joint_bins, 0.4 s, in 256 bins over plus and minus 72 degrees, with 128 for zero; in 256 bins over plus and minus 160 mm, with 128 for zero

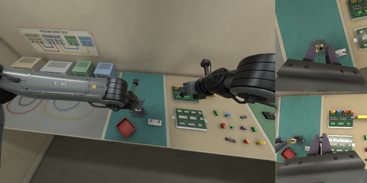R joints 137 41 -126 117 -57 2 -28, 547 -193 270, 51 10 -85, 20 -98 0, 11. L joints 114 24 -114 114 -55 -15 -25, 523 35 161, 49 -21 -85, -40 -92 0, 32. Torso joints 471. Camera 232 8 665, 58 6 -81, 11 -99 0

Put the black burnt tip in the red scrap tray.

128 128 128 128 128 128 128 0 128 128 128 128 128 128 128 0 128
